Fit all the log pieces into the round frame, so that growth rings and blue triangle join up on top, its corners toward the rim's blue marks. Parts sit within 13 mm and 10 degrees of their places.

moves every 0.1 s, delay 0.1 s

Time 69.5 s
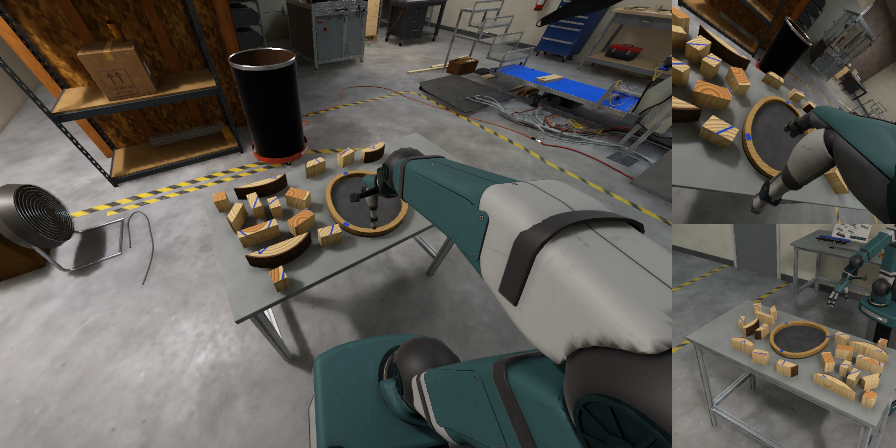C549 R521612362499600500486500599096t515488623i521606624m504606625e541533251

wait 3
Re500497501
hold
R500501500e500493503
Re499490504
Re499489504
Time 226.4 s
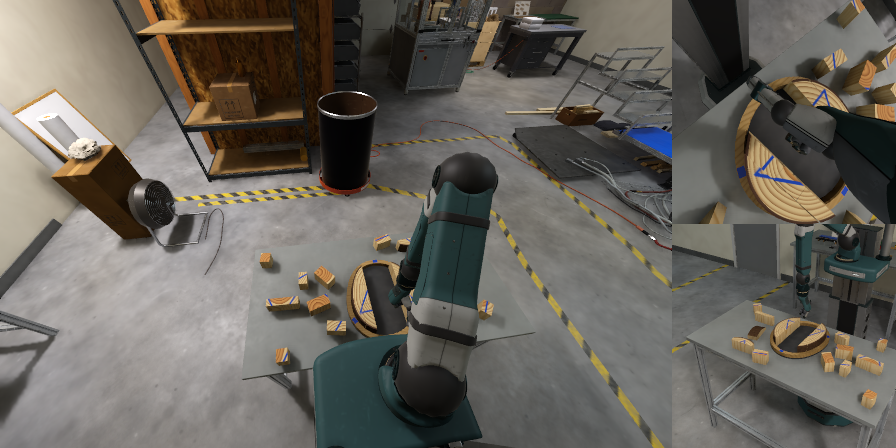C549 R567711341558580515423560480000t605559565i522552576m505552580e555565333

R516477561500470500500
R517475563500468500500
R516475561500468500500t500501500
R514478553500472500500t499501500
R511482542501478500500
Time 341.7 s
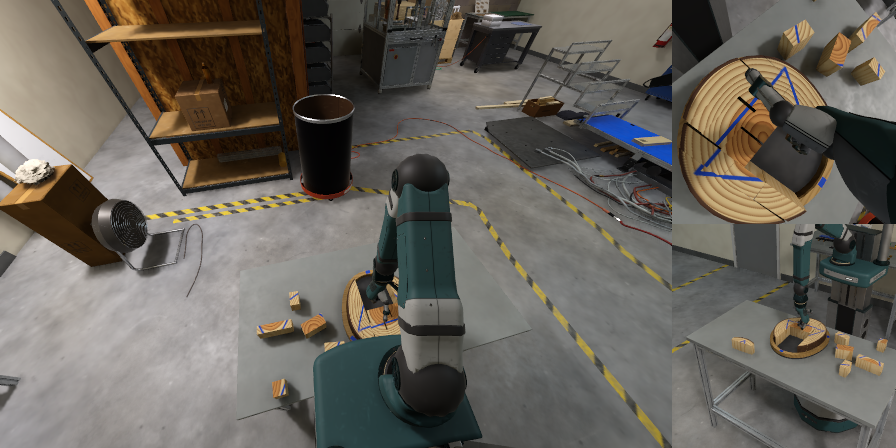C549 R547716345559580514422560482000t609556557i522552577m505552579e538568338

R500500499500501500500
R498500498500507500500t500500499
R494499496500515500500t501499499
R488499491500527500500t501498499
R482499485500538500500t501498499
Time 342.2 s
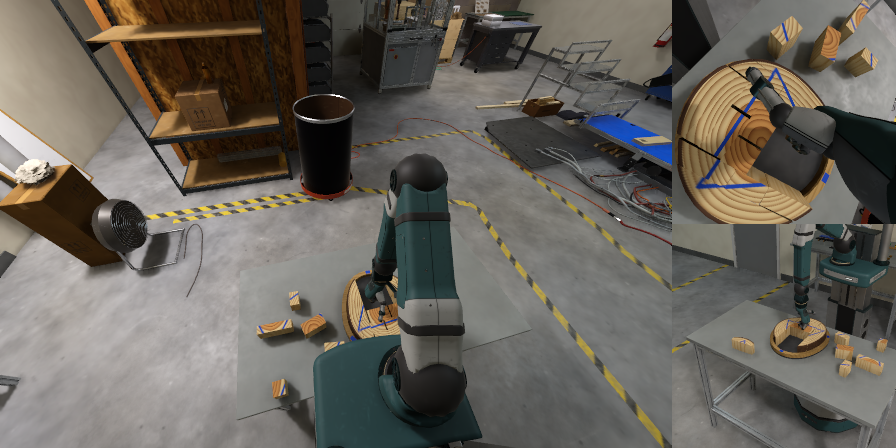C549 R545715343560580504420560495000t610556555i522552577m505552579e537568338

R475499481500544500500t501498499
R469499478500544500500t501500499
R463499474500543500500t500501499
R458499471500541500500t500500499
R454499468500538500500t501499499
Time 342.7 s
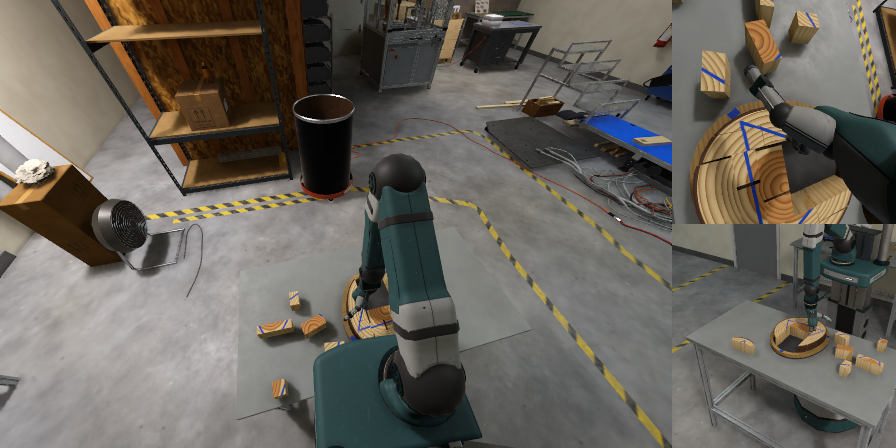C549 R528715329545580459441560554000t611555554i522552577m505552579e527567336

R453499467500535500500t501500499
R452499466500533500500
R451499463500531500500t500500499
R452499461500529500500t501499499
R452499462500528500500t501498498
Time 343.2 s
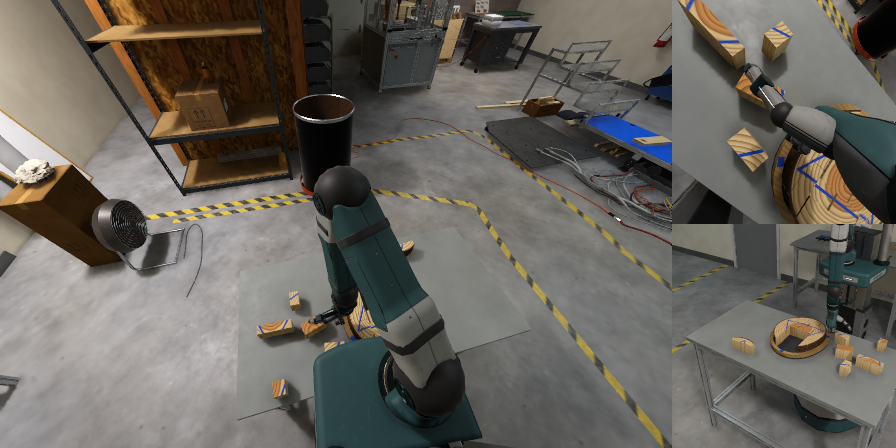C549 R501714309513580441483560578000t612555553i522552577m505552579e501567326

R444499467500528500500t501499499
R435499474501528500500t500500499
R428499476501529501500t500501499
R428499474500531501500
R443498466500533500500
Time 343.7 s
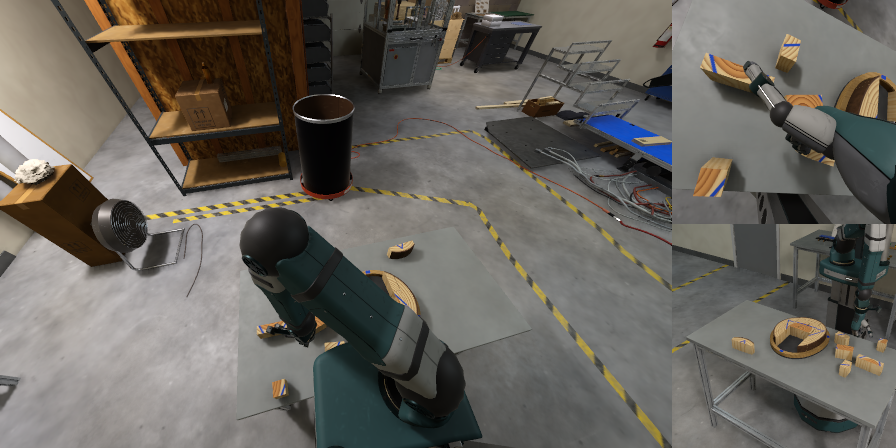C549 R466714293481580443525560576000t613554551i522552577m505552579e478567300

R462498459500534500500t501500499
R480498458500536501500
R492499461500537501500t501499499
R499499467500537500500t501499498
R503499473500535500500
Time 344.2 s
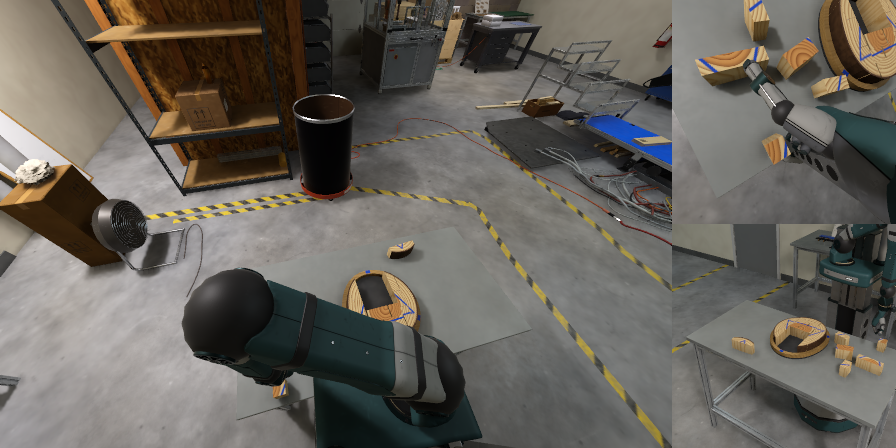C549 R450713272450580467566560544000t614554549i522552577m505552579e470566275

R504499483500527500500
R504500492500518500500t501499499
R502500497500510500500
R500500499
R499500500500501500500t500499501
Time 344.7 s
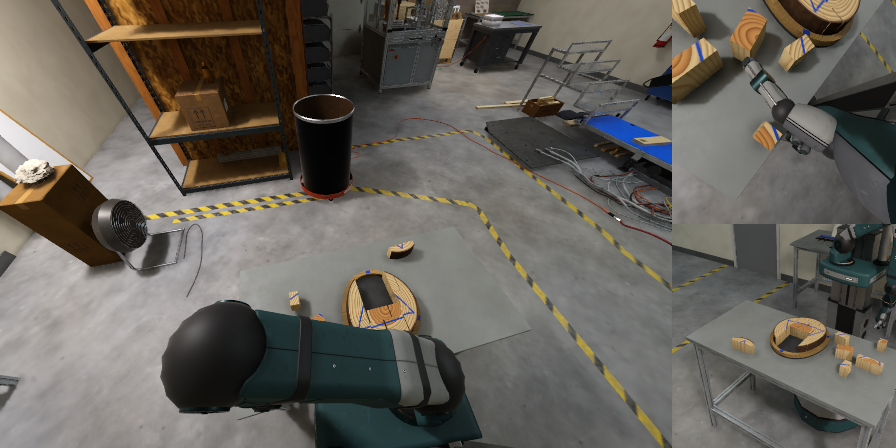C549 R451713266441580487578560517000t615553548i522552577m505552579e470566264

R500500500t500499501
hold
hold
R494508493500497500500t501498498
R487516485500495500500
R484520481500494500500
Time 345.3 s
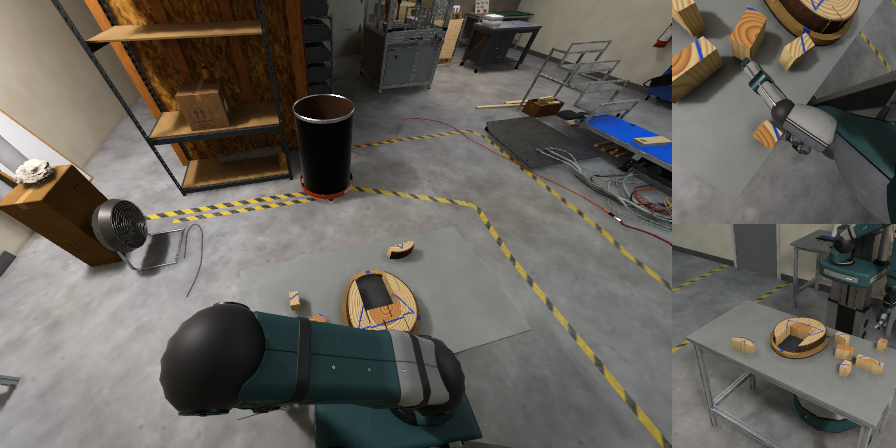C549 R450715265441580487578560517000t615552548i522552577m505552579e468568263

R484521481500495500500
R490520488500497500500t500500499
R497519496
R500523500
R500527501t500501499
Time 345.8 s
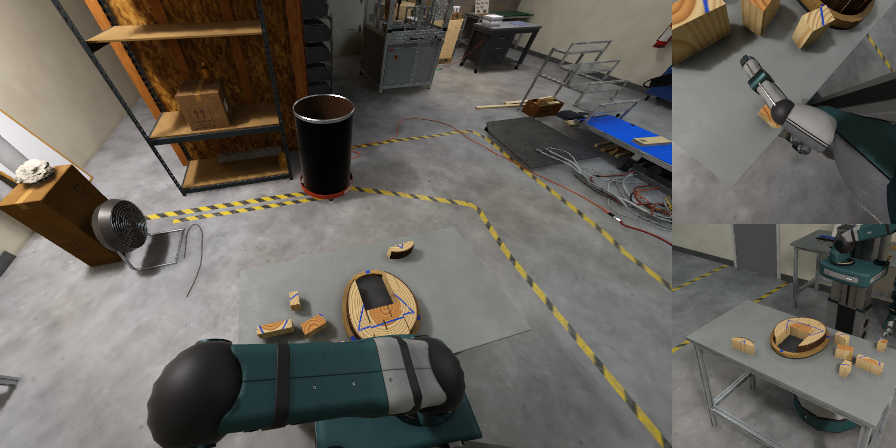C549 R444726257443580483577560523000t616551546i522552577m505552579e463579257

R500523500
R501515500
R501507500t500500499
hold
hold
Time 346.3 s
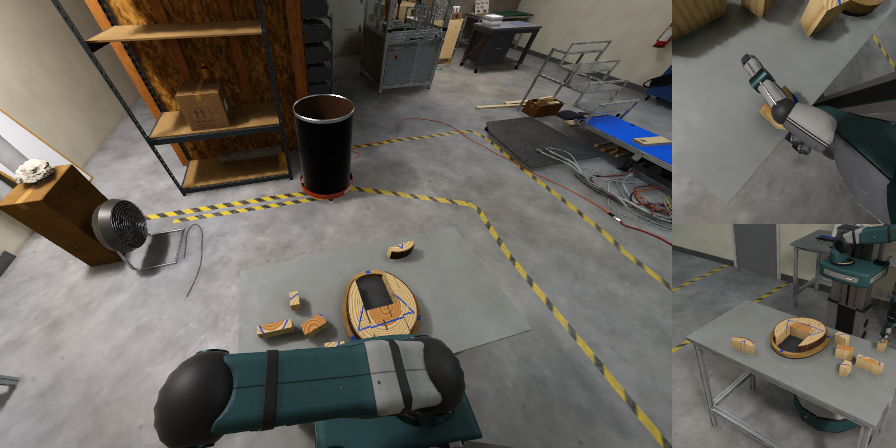C549 R444736257442580483577560523000t616551545i522552577m505552579e458588257

Rt500500499
Rt499491512
Rt499491514
Rt497494515
Rt489511519
Rt487514516
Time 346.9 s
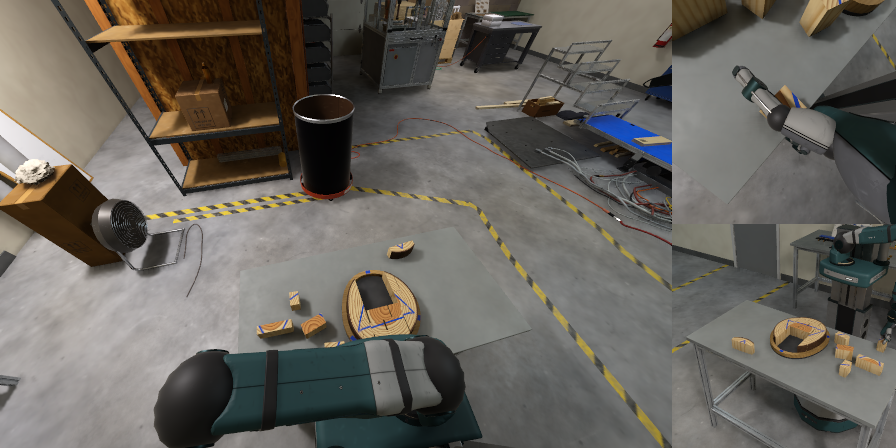C549 R444736257442580483577560523000t614544558i522552577m505552579e459588257

Rt485514514
Rt483513513
Rt482513510
Rt482513506
Rt483514501
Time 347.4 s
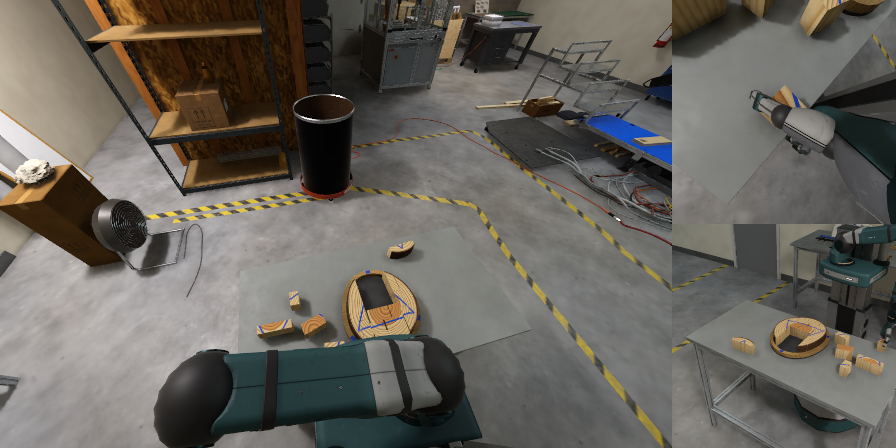C549 R444736257442580483577560523000t592564581i522552577m505552579e459588257

Rt483513498
Rt483513496
Rt483512496
Rt487509498
Rt491506500
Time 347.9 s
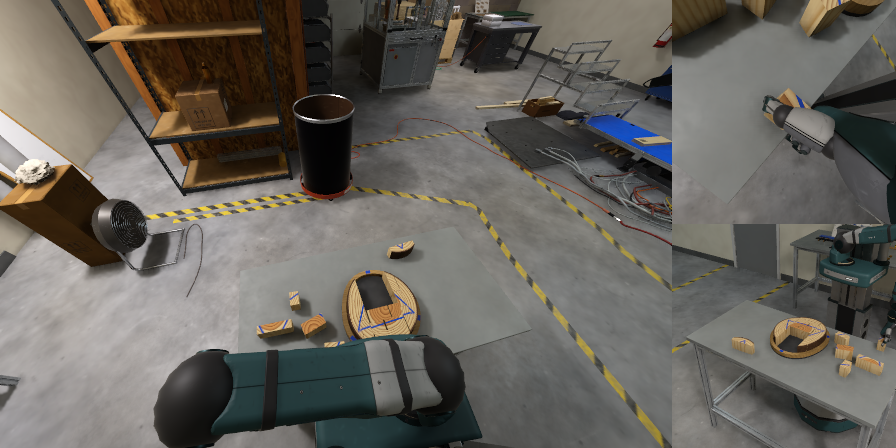C549 R444736257443580483577560523000t580575580i523553577m505552579e459588257

hold
R500497500
R500494500
R500486500
R501477501500499500500
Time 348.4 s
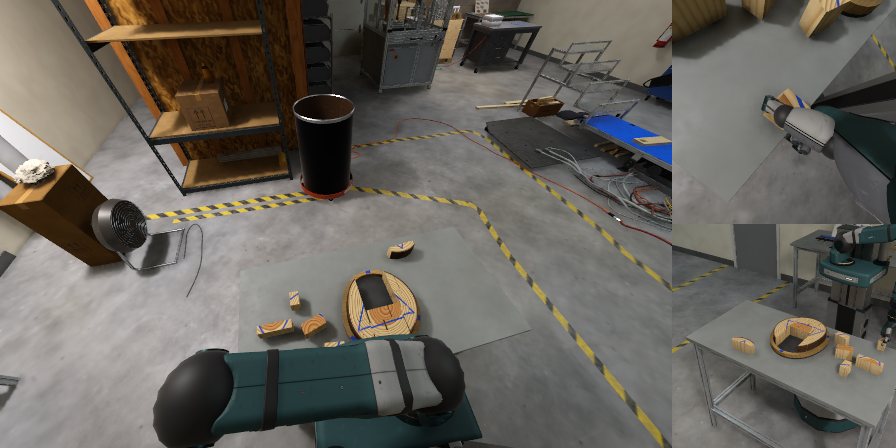C549 R444734257442580483577560523000t579575580i523553577m505552579e459587257

R502470502500497500500
R503467504500493500500
R507470509500486500500
R510476516500479500500
R511486526500472500500
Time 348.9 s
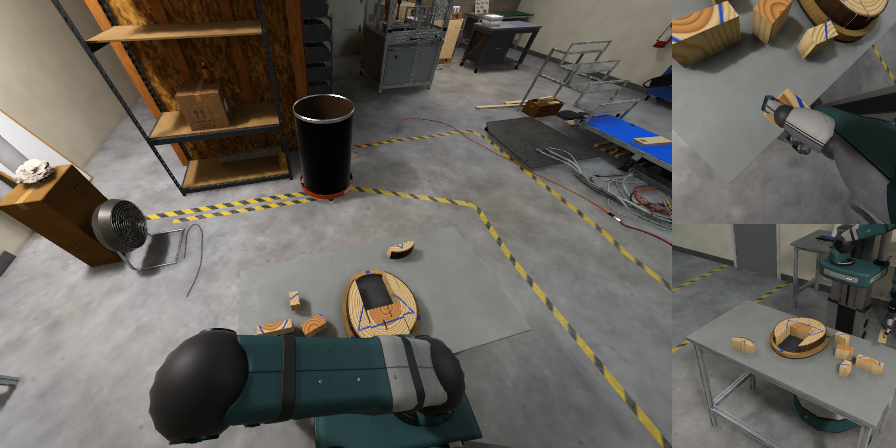C549 R445719259445580476573560532000t579575580i523553577m505552579e466572260

R511494534500467500500
R509498543500466500500
R510499550500467500500
R523499552500469500500
R539500551500470500500
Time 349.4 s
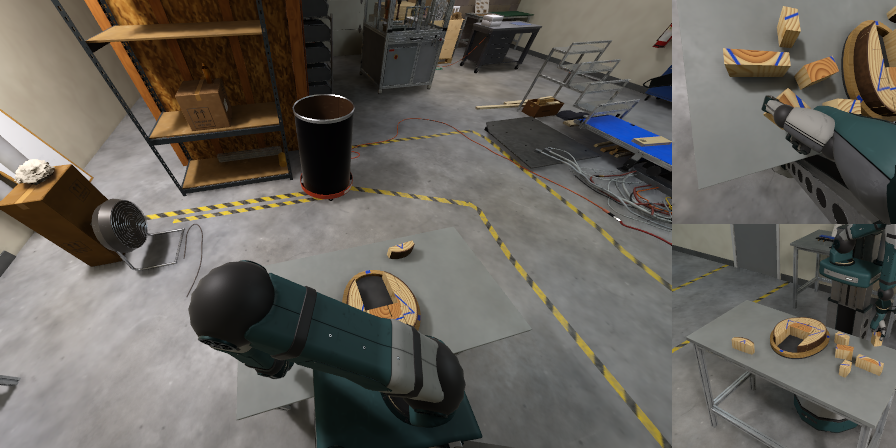C549 R452715278468580449543560567000t579575580i523553577m505552579e470568281

R551500548500471500500
R557499545500472500500
R555499547500473500500
R550500551500473500500
R549500552500472500500
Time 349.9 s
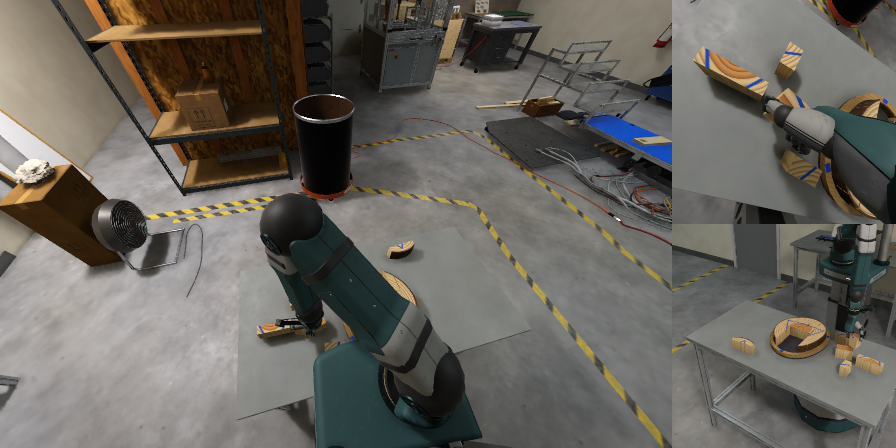C549 R479715305498580440503560580000t580575580i523553577m505552579e485567312

R551500550500471500500
R553499548501470501500
R553499545500468500500
R552499543500465500500
R550500541500463500500
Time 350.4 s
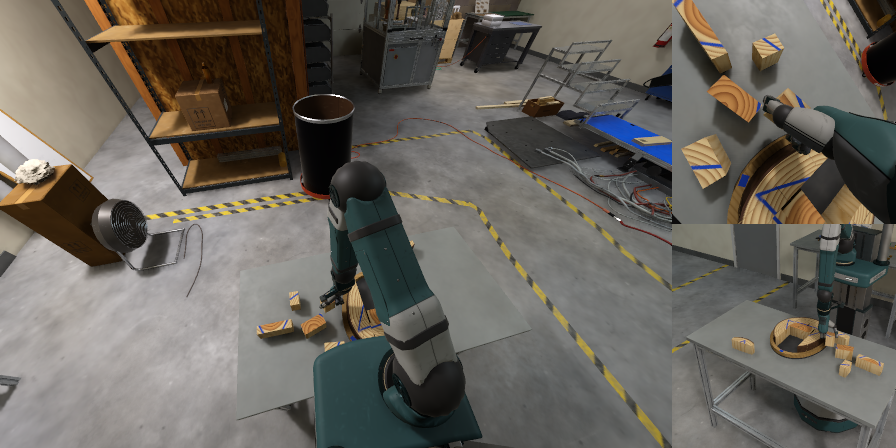C549 R508715332530580447460561569000t580574580i523553577m505552579e511568332

R547500538501460500500
R543499535501458500500
R536500531500457500500
R530500528500457500500
R522501522500462500500
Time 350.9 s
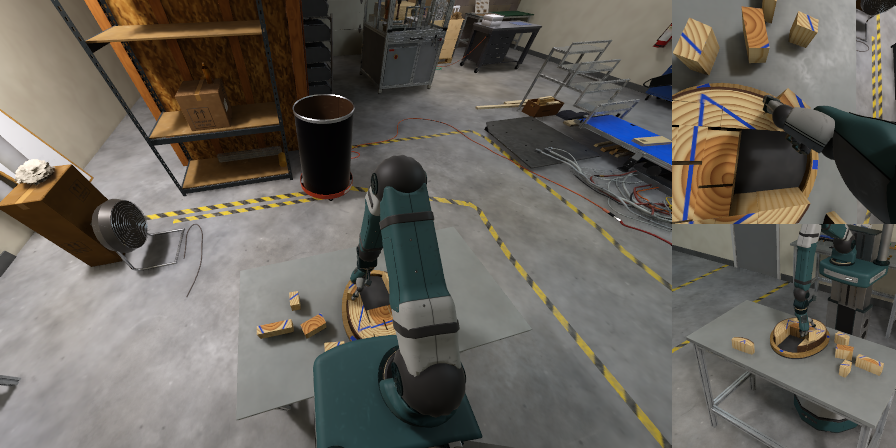C549 R533714353557580482424560524000t581574580i523553577m505552579e529570338

R515501515500469500500
R508501509500480500500
R504501504500490500500
R501501502500495500500
hold
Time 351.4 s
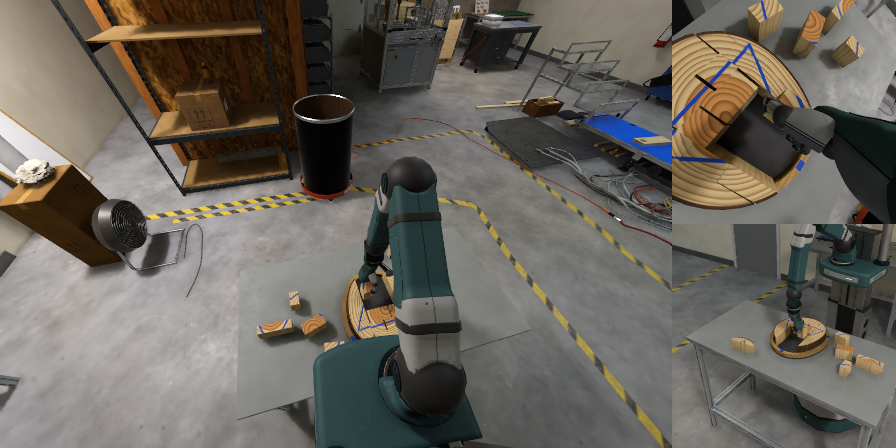C549 R541715362559580511421560485000t581574580i523553577m505552579e533571339

R500500500
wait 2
R500500500500499500500
R501501501
R501504501500499500500
R501507501500498500500
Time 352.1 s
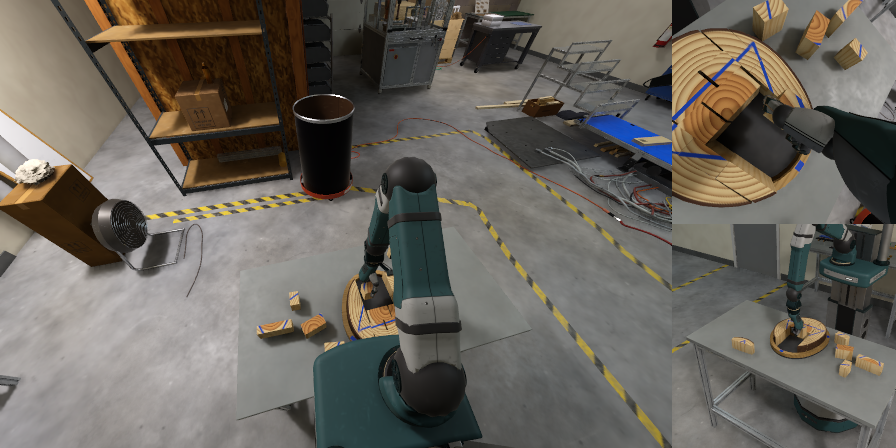C549 R541715362559580512422560483000t581574580i523553577m505552579e534571340

R501513500
R500519500
R499524499
R498526499
R498524499
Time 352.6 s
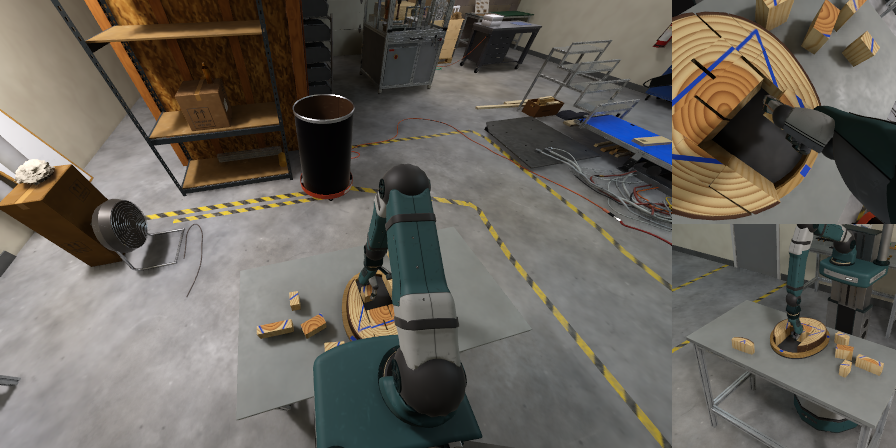C549 R541724362559580513422560482000t581574580i523553577m505552579e533579344

R498520500
R498513500
R499507499
hold
hold
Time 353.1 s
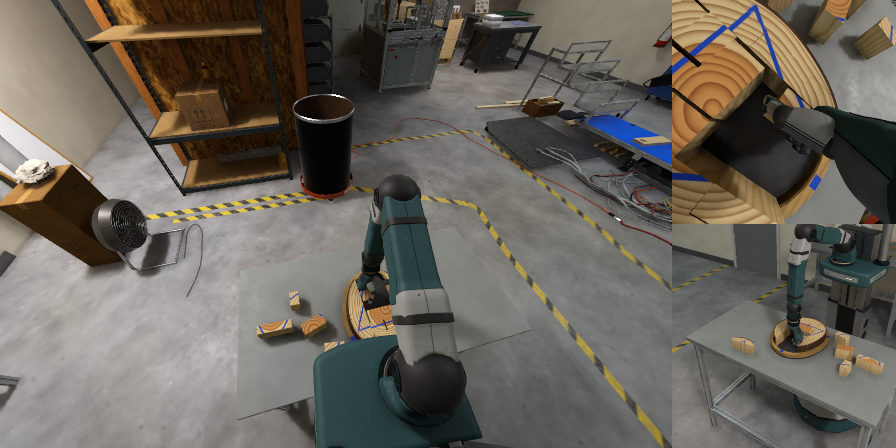C549 R540733362559580513422560482000t581574580i523553577m505552579e532587347

hold
Rt512493496
Rt514491495
Rt514490494
Rt513489494
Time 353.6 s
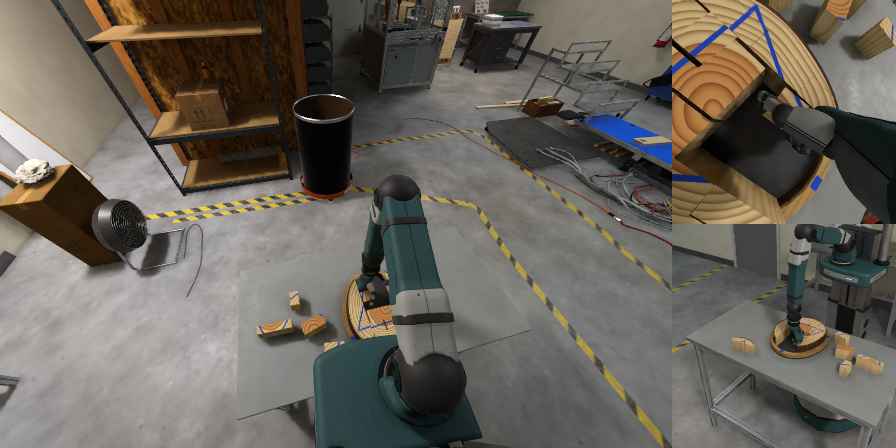C549 R540733362559580513422560482000t591568577i522552577m505552579e532587347

Rt509492495
Rt507493495
Rt504495496
Rt503496496
Rt502497497
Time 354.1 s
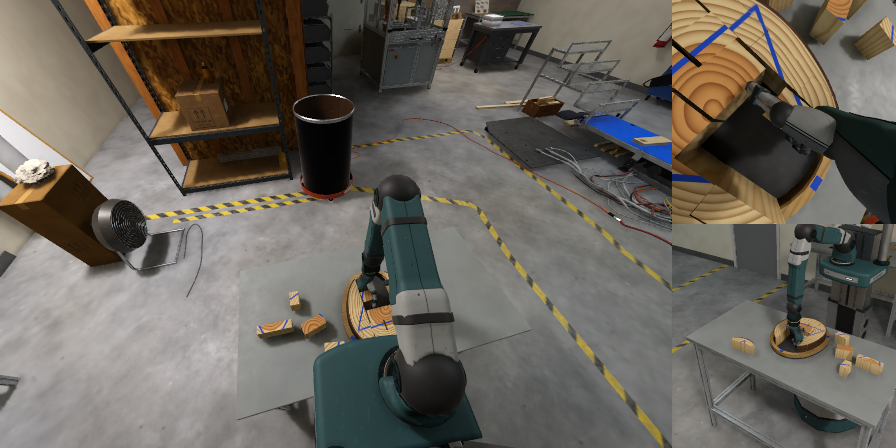C549 R540733362559580513422560482000t603556569i522552577m505552579e532587347

hold
Rt501499498
hold
R500500501t503501494
R501499502500502500500
R502498502500504500500t502502495
R502498498t501501496
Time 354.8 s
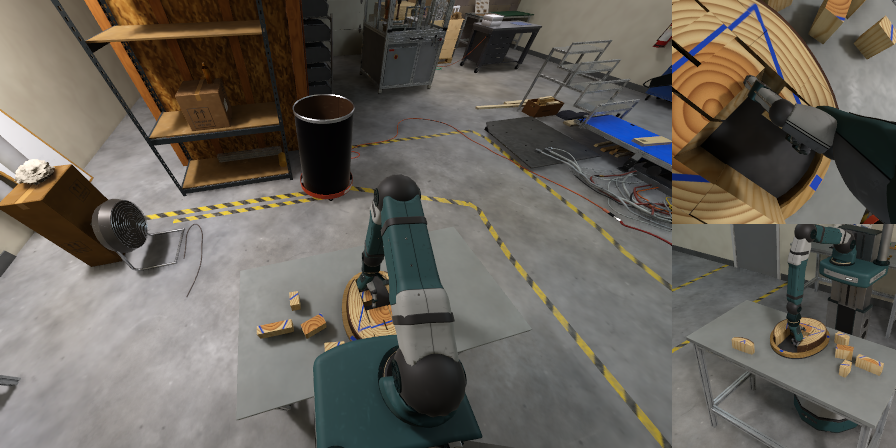C549 R540733362559580513422560483000t607555562i522552577m505552579e533587347

R502499492t501501497
R502499486
R503500482
R503500481
R502500483
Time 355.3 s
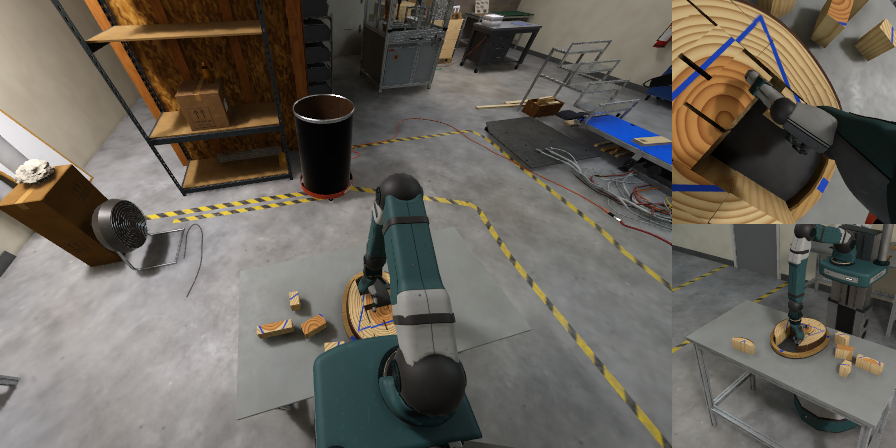C549 R542733357559580511422560485000t609556558i522552577m505552579e534586347

R501500488
R501500493
R500498499
R499496502500500500500
R499491502
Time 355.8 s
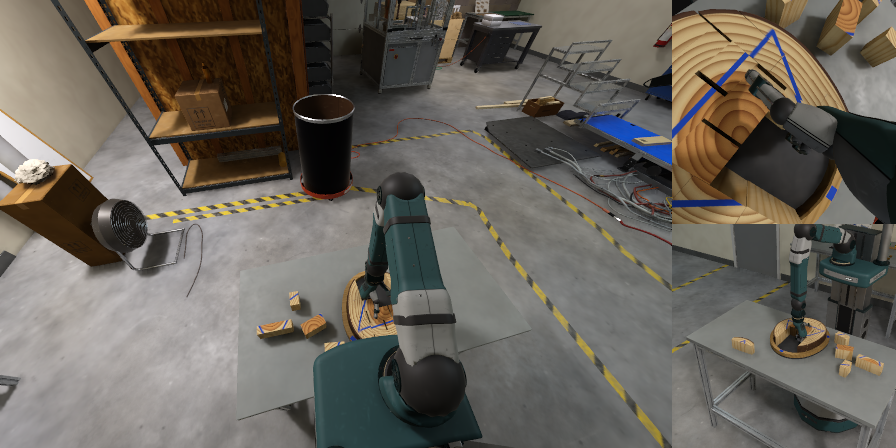C549 R542732352559580511422560485000t609556558i522552577m505552579e534585346

R500483502
R500469502
R500460501
R498468500500499500500
R494482500500498500500
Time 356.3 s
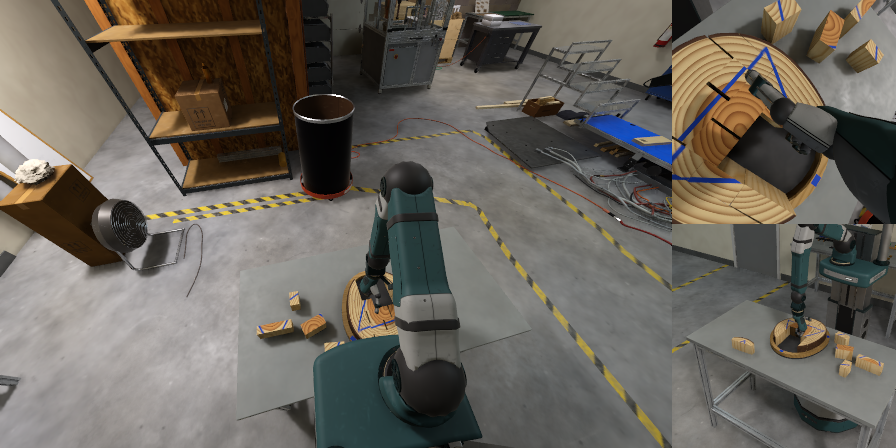C549 R542720353559580512422560485000t609556558i522552577m505552579e534573341

R487493500499496500500
R483498500499495500500
R487499499500496500500
R493500499
R498500500500499500500
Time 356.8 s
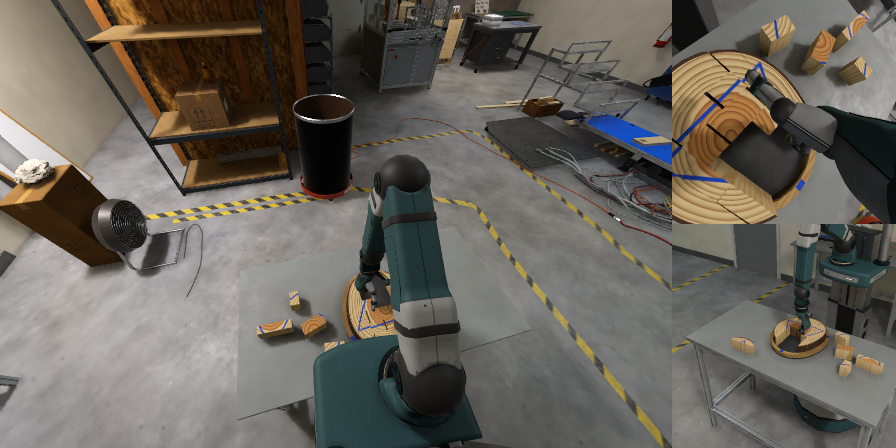C549 R536715353558580515423560480000t609556558i522552577m505552579e529569338

hold
hold
hold
R492500498
R482499496500501500500
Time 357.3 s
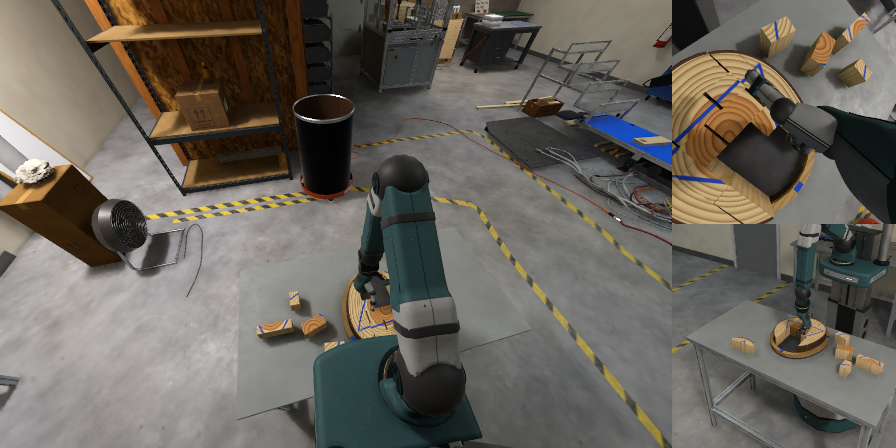C549 R535715353558580516423560479000t609556558i522552577m505552579e528569338

R468498492500502500500
R457498488500503500500
R453498485500503500500
R455497484500503500500
R467498487
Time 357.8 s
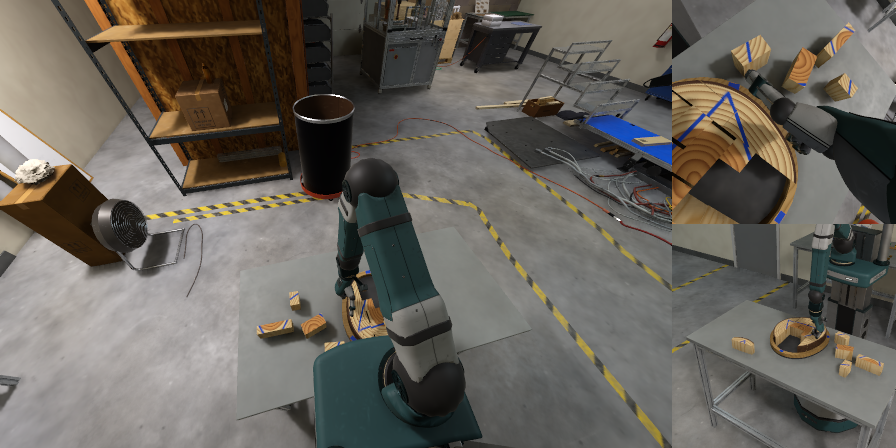C549 R515714347559580513422560482000t609556558i522552577m505552579e514568333

R480499492500501500500
R490499496500501500500
R496500498
R498500499
hold
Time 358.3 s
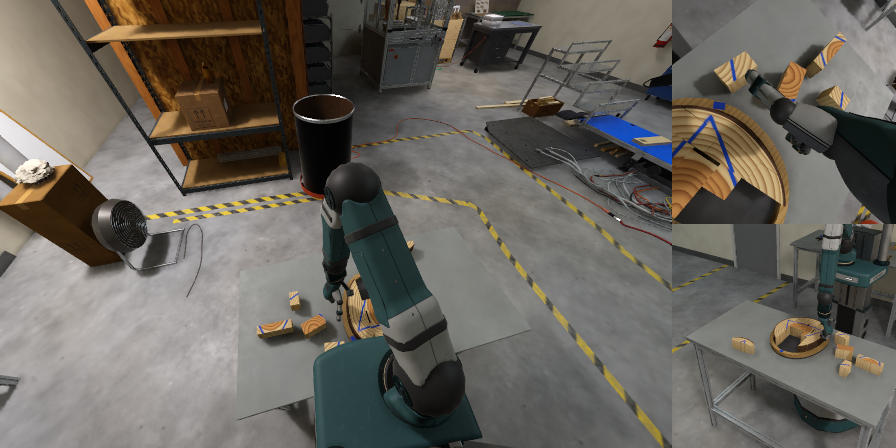C549 R507713343559580512422560484000t609556558i522552577m505552579e506567329

hold
hold
R488505497500496500500
R474510493500491500500
R462514490500487500500
R458516488500486500500
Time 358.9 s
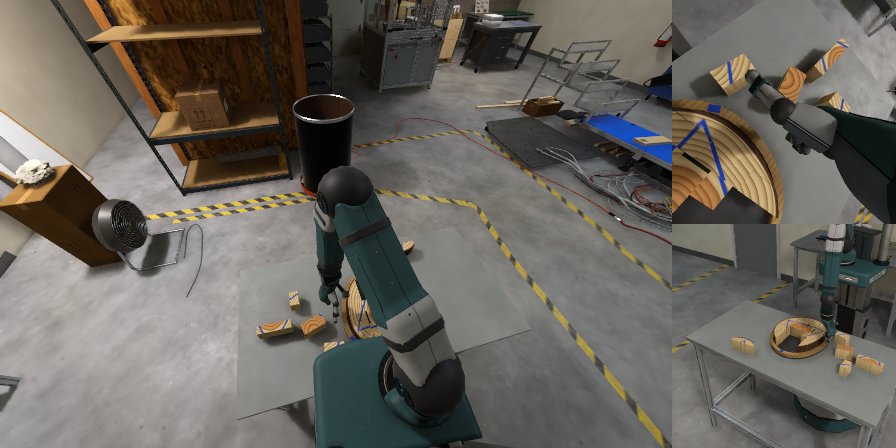C549 R501715342558580516423560479000t609556558i522552577m505552579e501570328

R461515488500487500500
R468514490500490500500
R481515494500494500500
R494518498
R500524500
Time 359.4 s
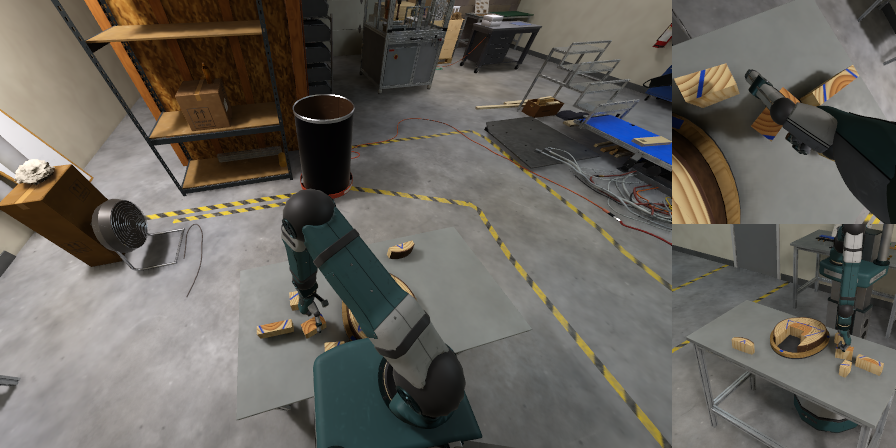C549 R483723337554580527429560463000t609556558i522552577m505552579e486578323

R501527501501500501500
R500522500
R500514500
R500507500
hold
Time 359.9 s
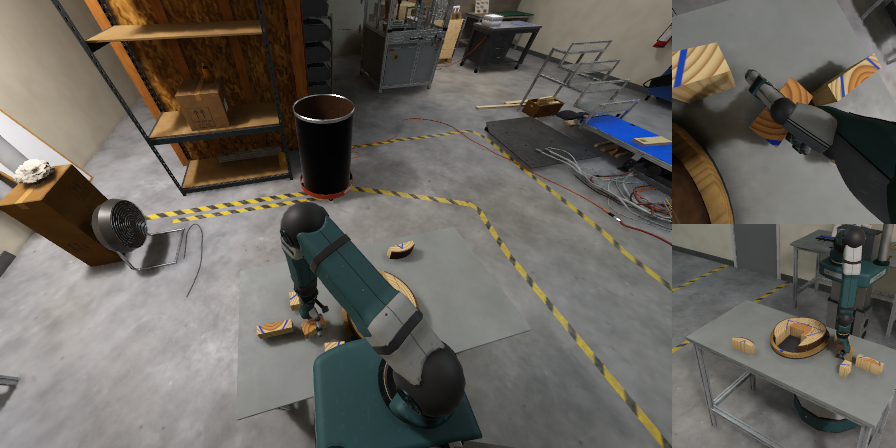C549 R483735337554580527429560464000t609556558i522552577m505552579e483589326

hold
hold
Rt487508516
Rt484510516
Rt482511515
Rt481511509
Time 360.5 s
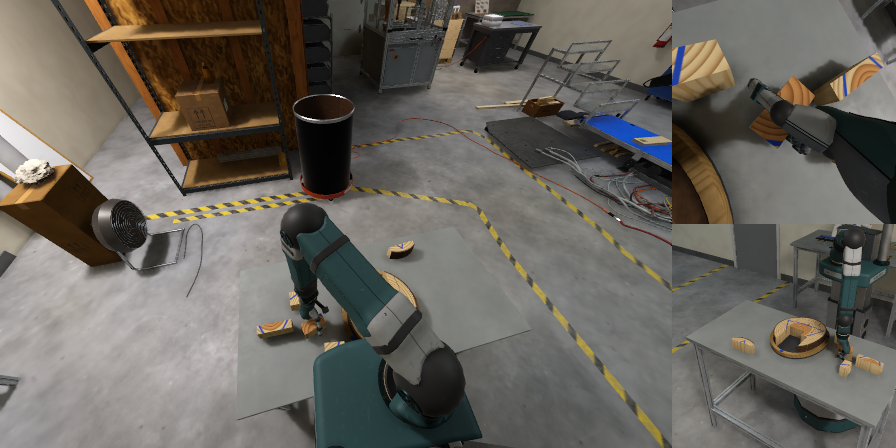C549 R483736337553580528429560464000t600562570i522552577m505552579e483589326

Rt481511506
Rt481511503
Rt481511500
Rt482511498
Rt482511497
